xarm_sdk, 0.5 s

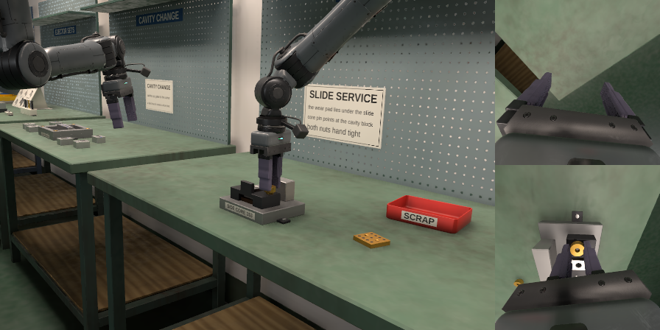R 179 -312 80, 0 0 -100, -90 44 0, 25. L 426 164 179, 11 -13 -98, -99 -6 -10, 94. Base. Camera -834 -458 336, 96 19 -20, 20 -98 2
right.set_servo_cartesian([178.8, -312.0, 80.2, -179.9, -0.1, -116.4])
right.set_gripper_position(228)
left.set_servo_cartesian([426.0, 163.8, 179.5, -174.2, -8.1, -87.4])
left.set_gripper_position(850)
base.move(0.0, 0.0, 0.0)

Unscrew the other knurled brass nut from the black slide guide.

right.set_servo_cartesian([178.8, -312.1, 80.2, -179.9, -0.1, -51.9])
right.set_gripper_position(3)
left.set_servo_cartesian([426.1, 163.7, 179.5, -174.2, -8.1, -87.4])
base.move(-0.1, 0.0, 0.0)
